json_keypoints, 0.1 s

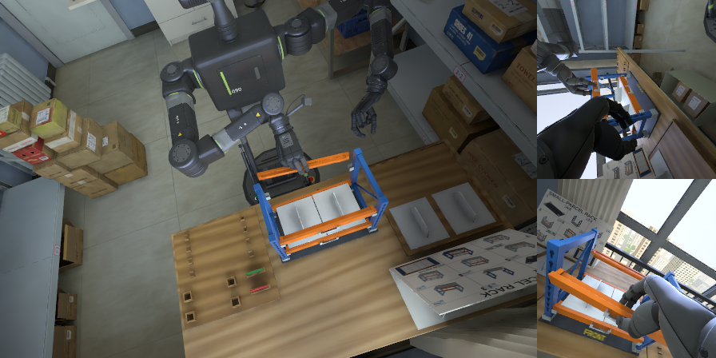R 421 92 246, 23 15 -96, 97 -9 22, 18, tips 16 29 125, 23 62 126, 6 62 125, -10 42 56, -22 42 51. L 338 359 172, 77 0 -64, 0 100 0, 24, tips 15 -27 125, 23 -66 126, 6 -66 126, -10 -40 66, -22 -39 59. Base. Camera 869 11 1069, -47 -4 -88, 27 94 -19
{"right": {"points": [393.3, 73.6, 360.7, 403.2, 93.5, 241.3, 439.7, 90.3, 249.7], "thumb": [15.5, 29.3, 124.6], "index": [23.4, 61.7, 126.2], "middle": [6.1, 62.0, 125.3], "ring": [-10.4, 42.5, 56.2], "little": [-21.9, 41.7, 51.4]}, "left": {"points": [246.0, 359.5, 249.2, 338.0, 380.8, 172.0, 337.9, 337.1, 172.2], "thumb": [15.1, -27.4, 124.5], "index": [23.2, -66.4, 125.6], "middle": [6.1, -65.9, 125.6], "ring": [-9.9, -40.3, 66.0], "little": [-21.6, -38.7, 59.2]}, "base": [0.0, 0.0, 0.000]}

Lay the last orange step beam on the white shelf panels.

{"right": {"points": [402.1, 73.3, 360.6, 420.9, 93.5, 243.2, 442.9, 91.7, 248.6], "thumb": [16.5, 41.3, 120.6], "index": [22.2, 53.7, 123.9], "middle": [5.6, 57.9, 123.9], "ring": [-10.6, 42.8, 55.9], "little": [-21.2, 40.8, 52.1]}, "left": {"points": [245.9, 359.2, 249.2, 338.0, 380.8, 172.1, 337.9, 336.6, 172.2], "thumb": [15.2, -26.7, 124.5], "index": [23.1, -66.5, 125.6], "ring": [-9.9, -40.6, 66.4], "little": [-21.5, -39.5, 59.0]}, "base": [0.0, -0.1, 0.000]}
